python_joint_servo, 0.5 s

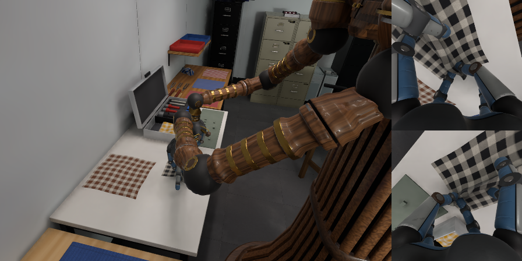R joints 76 52 -109 102 49 -83 28, 554 -356 861, 0 0 -100, 99 15 0, 0, tips 0 -9 179, 116 0 177, 0 11 180, -116 0 176. L joints 4 47 -84 77 46 -85 80, 570 -159 862, 0 -1 -100, -99 -14 0, 0, tips 0 8 179, 115 0 177, 0 -11 179, -115 0 177. Torso joints 534. Base. Camera 363 699 1640, 14 -84 -53, -98 -20 6
right.servo_j([1.321, 0.912, -1.911, 1.783, 0.848, -1.443, 0.481])
right.gripper.move(0.000)
right.move_thumb(0.000, -0.009, 0.179)
right.move_index(0.116, 0.000, 0.177)
right.move_middle(0.000, 0.011, 0.180)
right.move_ring(-0.116, 0.000, 0.176)
left.servo_j([0.078, 0.815, -1.468, 1.348, 0.807, -1.482, 1.402])
left.gripper.move(0.000)
left.move_thumb(0.000, 0.008, 0.179)
left.move_index(0.115, 0.000, 0.177)
left.move_middle(0.000, -0.011, 0.179)
left.move_ring(-0.115, 0.000, 0.177)
torso.move(0.534)
base.move(0.000, 0.000, 0.000)

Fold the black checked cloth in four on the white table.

right.servo_j([1.325, 0.923, -1.897, 1.810, 0.861, -1.468, 0.488])
right.move_thumb(0.000, 0.013, 0.165)
right.move_middle(0.000, -0.021, 0.157)
left.servo_j([0.084, 0.822, -1.457, 1.377, 0.812, -1.513, 1.411])
left.move_thumb(0.000, -0.013, 0.165)
left.move_middle(0.000, 0.020, 0.157)
left.move_ring(-0.116, 0.000, 0.176)
